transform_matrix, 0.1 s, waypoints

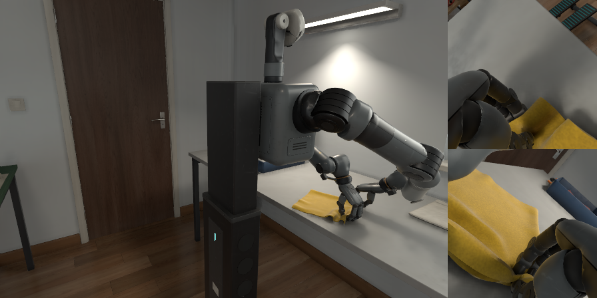R 521 -68 17, -5 20 -98, -21 96 21, 4, tips 18 42 120, 25 61 123, 6 64 123, -14 62 121. L 381 -97 17, -2 19 -98, -11 97 19, 4, tips 17 -41 121, 25 -60 123, 6 -63 123, -14 -61 121. Base. Camera -527 -699 561, 47 84 -26, 87 -49 0
right matrix: -0.976 -0.212 -0.050 0.521 -0.217 0.956 0.199 -0.068 0.006 0.205 -0.979 0.017; gripper: 0.004; thumb: 0.018 0.042 0.120; index: 0.025 0.061 0.123; middle: 0.006 0.064 0.123; ring: -0.014 0.062 0.121
left matrix: -0.994 -0.111 -0.021 0.381 -0.113 0.975 0.193 -0.097 -0.001 0.194 -0.981 0.017; gripper: 0.004; thumb: 0.017 -0.041 0.121; index: 0.025 -0.060 0.123; middle: 0.006 -0.063 0.123; ring: -0.014 -0.061 0.121
base: 0.000 0.000 0.000

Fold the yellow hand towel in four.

right matrix: -0.976 -0.210 -0.055 0.520 -0.217 0.954 0.207 -0.066 0.009 0.215 -0.977 0.013; gripper: 0.000; thumb: 0.021 0.062 0.111; index: 0.024 0.047 0.118; middle: 0.006 0.056 0.121; ring: -0.014 0.059 0.121
left matrix: -0.994 -0.111 -0.022 0.381 -0.113 0.970 0.214 -0.093 -0.002 0.215 -0.977 0.014; gripper: 0.000; thumb: 0.020 -0.063 0.111; index: 0.024 -0.046 0.118; middle: 0.006 -0.055 0.121; ring: -0.014 -0.059 0.121
